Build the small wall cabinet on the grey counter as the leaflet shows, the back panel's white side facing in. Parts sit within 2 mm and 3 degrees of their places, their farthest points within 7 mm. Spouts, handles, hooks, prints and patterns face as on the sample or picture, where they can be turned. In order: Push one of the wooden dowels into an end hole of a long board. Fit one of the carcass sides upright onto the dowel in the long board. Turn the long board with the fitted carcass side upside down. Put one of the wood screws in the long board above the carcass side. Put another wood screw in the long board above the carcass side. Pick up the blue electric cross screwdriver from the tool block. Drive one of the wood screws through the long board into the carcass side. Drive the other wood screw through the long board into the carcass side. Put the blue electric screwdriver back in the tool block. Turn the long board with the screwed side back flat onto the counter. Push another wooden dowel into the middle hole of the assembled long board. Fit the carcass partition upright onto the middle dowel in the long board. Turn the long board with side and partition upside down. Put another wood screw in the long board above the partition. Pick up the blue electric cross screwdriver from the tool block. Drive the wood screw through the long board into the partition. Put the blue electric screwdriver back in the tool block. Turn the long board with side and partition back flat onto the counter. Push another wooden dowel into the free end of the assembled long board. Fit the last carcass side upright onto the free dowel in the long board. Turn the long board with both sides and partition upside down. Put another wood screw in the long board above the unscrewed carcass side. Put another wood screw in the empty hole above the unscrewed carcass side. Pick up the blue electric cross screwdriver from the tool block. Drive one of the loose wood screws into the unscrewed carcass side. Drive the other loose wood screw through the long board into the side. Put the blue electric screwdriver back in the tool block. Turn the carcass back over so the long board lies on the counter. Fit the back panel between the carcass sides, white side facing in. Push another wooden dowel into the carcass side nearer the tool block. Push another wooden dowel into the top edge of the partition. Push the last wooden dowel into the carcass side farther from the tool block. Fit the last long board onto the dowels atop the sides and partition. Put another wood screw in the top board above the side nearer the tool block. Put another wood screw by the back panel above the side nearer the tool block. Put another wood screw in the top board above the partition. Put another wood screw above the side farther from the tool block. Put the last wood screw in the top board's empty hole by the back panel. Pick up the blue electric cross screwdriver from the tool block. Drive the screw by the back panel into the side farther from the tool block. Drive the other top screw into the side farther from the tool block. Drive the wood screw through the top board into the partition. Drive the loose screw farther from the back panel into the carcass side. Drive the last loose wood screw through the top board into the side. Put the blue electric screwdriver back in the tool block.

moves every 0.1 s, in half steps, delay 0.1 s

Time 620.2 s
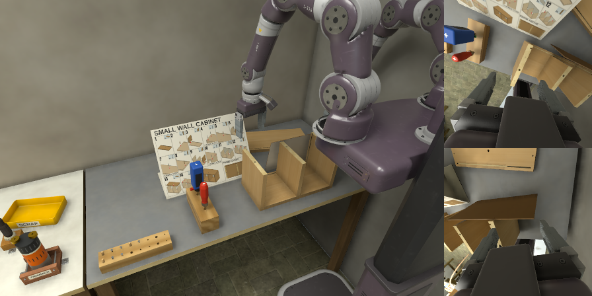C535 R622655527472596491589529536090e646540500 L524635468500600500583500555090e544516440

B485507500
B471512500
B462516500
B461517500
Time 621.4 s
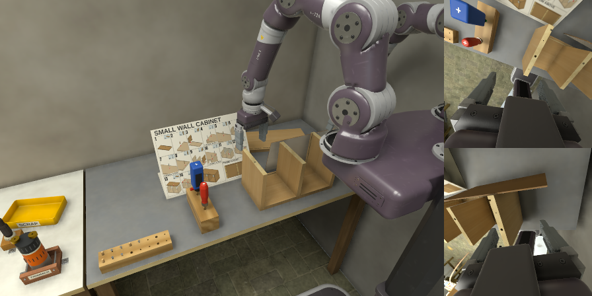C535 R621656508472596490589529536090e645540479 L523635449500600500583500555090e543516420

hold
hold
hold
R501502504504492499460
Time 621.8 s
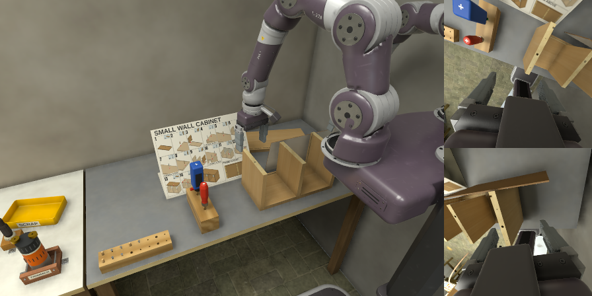C535 R621655507472596490589529536090e645541479 L523635448500600500583500555090e543517420

R503500503508482500460
R502502510514468499460
R502506518522454497476
R501512527526442496500
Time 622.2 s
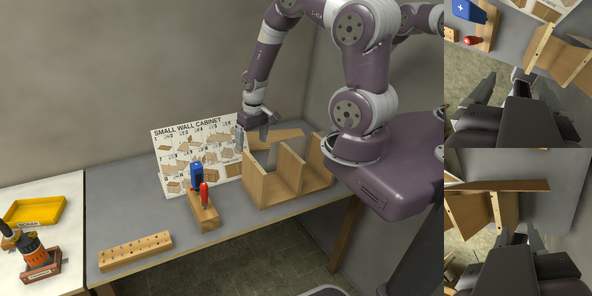C535 R621656509475597493581525554026e645541479 L523635447500600500583500555090e543516419

R502512531527436493500
R502512531527434491500
R502510531527434491500 L501498498
R503510528524434490500
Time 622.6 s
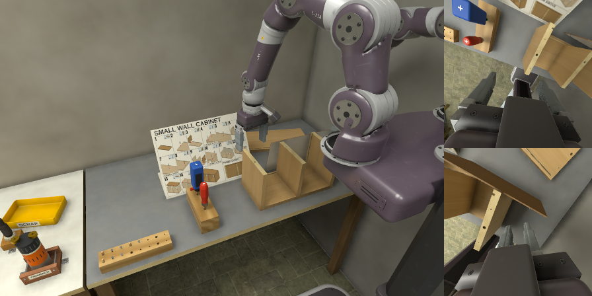C535 R621659516482598502546507588026e643544479 L523635448500600500583500555090e543516419

R503510528524434488500
R501510529523434486500
R501510529521434484500
R501510527519442485500
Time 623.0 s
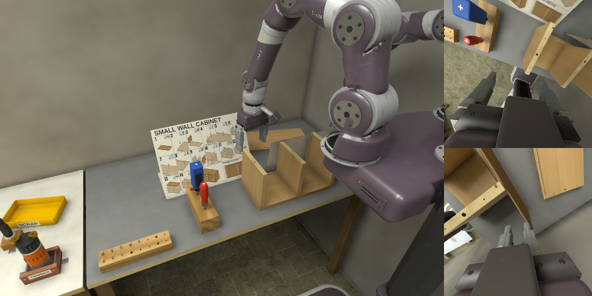C535 R622662522488599512497488599026e641548479 L523635447500600500583500555090e543516419

R502508522515452488500
R501504514510468491500
R501500506507482494500
R502500501503492497500
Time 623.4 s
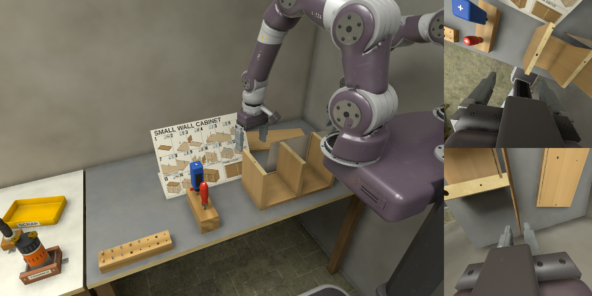C535 R622664527492598518465480592026e639550479 L523635448500600500583500555090e543516419

hold
hold
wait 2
R498502499498502500500
R493510498496504499500
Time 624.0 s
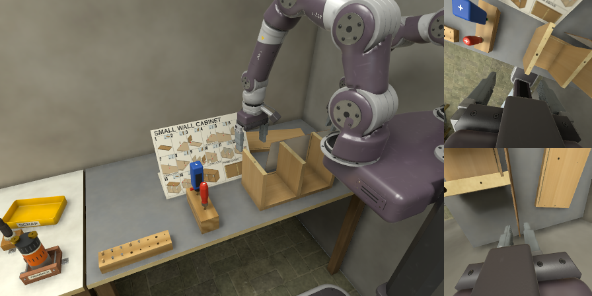C535 R622664527492598519463480591026e639551479 L523635448500600500583500555090e543516419

R492522500496506499500
R492530502498506499500
R495536503
R497536505
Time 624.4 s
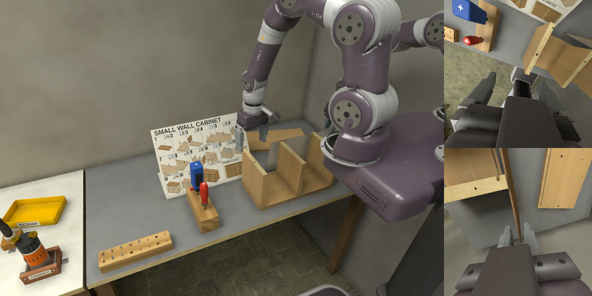C535 R620669528494599516466483593026e637556481 L523635448500600500583500555090e543516419

R499536502
R499534502
R499528502
R500518502
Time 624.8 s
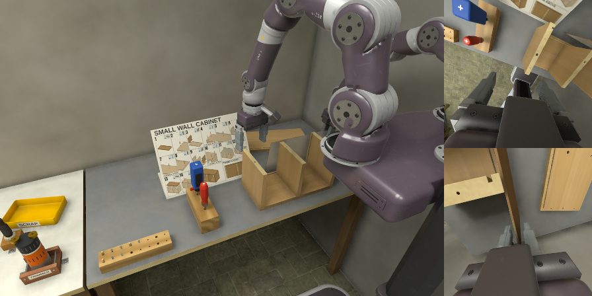C535 R619677529494599516466483593026e636564482 L523635448500600500583500555090e543516419

R500506500
hold
R501498498
hold
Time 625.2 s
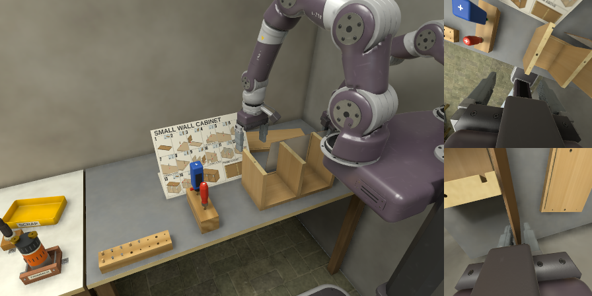C535 R619680530494599516466483593026e636567482 L523635448500600500583500555090e543516419

hold
hold
R500498498500500500474
hold
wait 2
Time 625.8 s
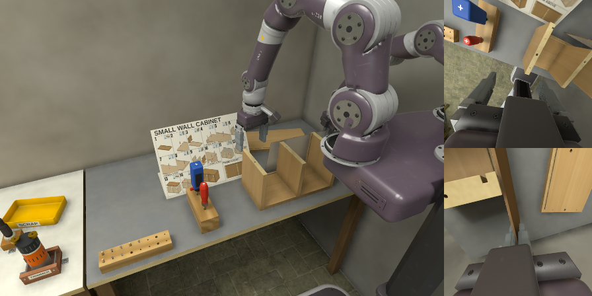C535 R619680529494599516466483593007e636567482 L523635448500600500583500555090e543516419

R502498500
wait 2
R501498498
hold
R501494498 L499498504501500498460
R501488498 L492498517503502495460
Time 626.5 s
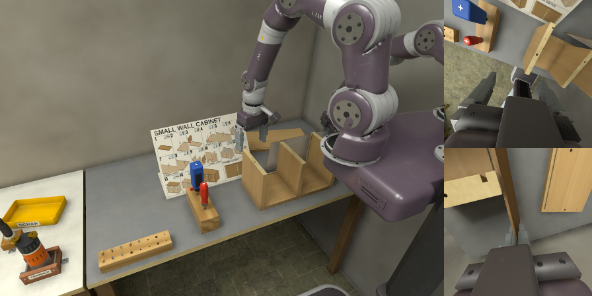C535 R619680529494599516466483593007e636567482 L523635448501600500583499555089e543516419

R500480500 L483498537504502491460
R500470500 L473498558507504486470
R500458498 L462498580510506481500
R500452498 L456496594511506477500
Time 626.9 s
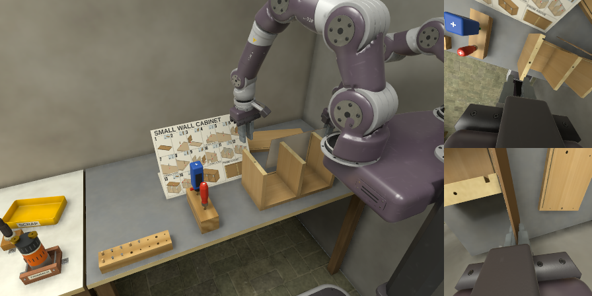C535 R619675530494599516466483593007e636563482 L519635458509600504584490553020e539520422

R498446500498500500500 L456496594511506477500
R495440505496500501500 L463496582511506479500
R485430508496500501500 L474498560509504485500
R474424504494500500500 L484498535506502492500
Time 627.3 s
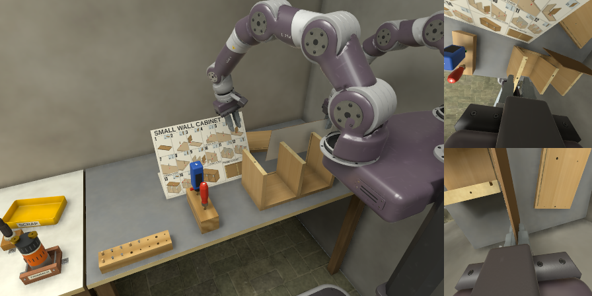C535 R618663530494599515466484593007e637554481 L510634478526596509583473548020e530532430

R463418499493498498500 L494496516505500497500
R451416494493498498500
R446418489491498498500
R440420484491498498500
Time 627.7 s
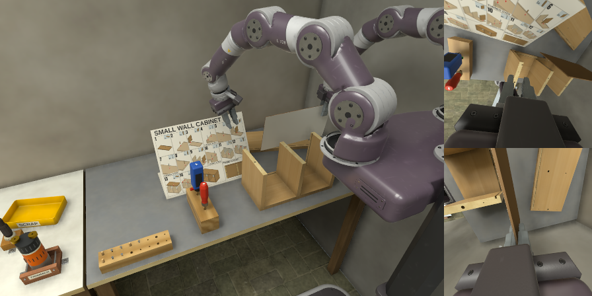C535 R609646530496599510465489593007e633543478 L509634481529595511583469547020e527536432

R444428473491498498500
R448438459491498498500
R459454444491500498500 L501498498
R467466436491500498500
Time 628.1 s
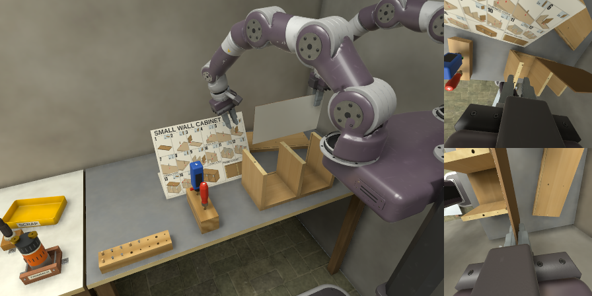C535 R597632523499600504463496593007e627535473 L508634481529595511583469547020e527536432

R477478442
R486488460496498499500
R494494477
hold
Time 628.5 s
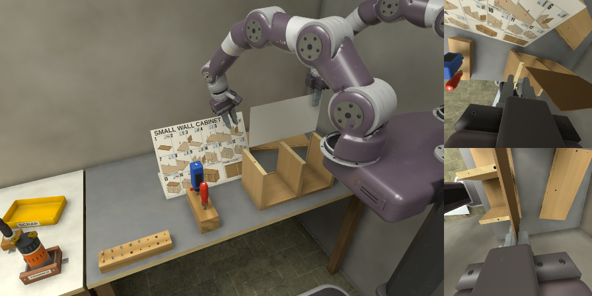C535 R592628513501600501462500593007e624529467 L508634481529595512583469547020e527536432

R501498498
R501496498499500502500
hold
hold
